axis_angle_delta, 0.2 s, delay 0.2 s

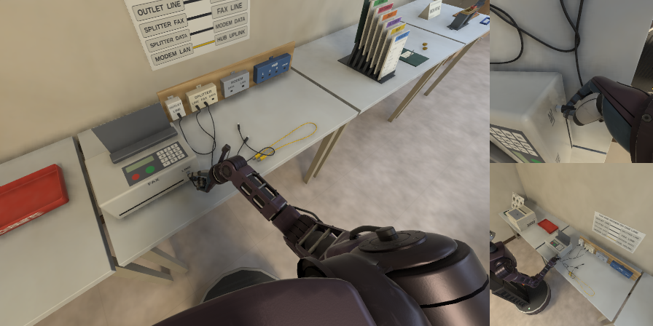R 515 39 60, 49 86 -13, -8 -11 -99, 0, tips 11 33 104, 13 50 105, 6 38 53, -8 37 47, -18 35 43. Base. Head -19 55. Camera 118 -25 656, 54 -18 -82, -32 -95 0

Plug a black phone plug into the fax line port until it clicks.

position: 0.3 0.1 0.1; rotation: 0.19 -0.95 -0.26 0.1; thumb: 0.4 1.6 -0.6; index: 0.3 -1.8 -0.7; middle: 0.0 0.0 0.0; ring: 0.0 0.0 0.0; little: 0.0 0.0 0.0
base: 0.0 0.0 0.0
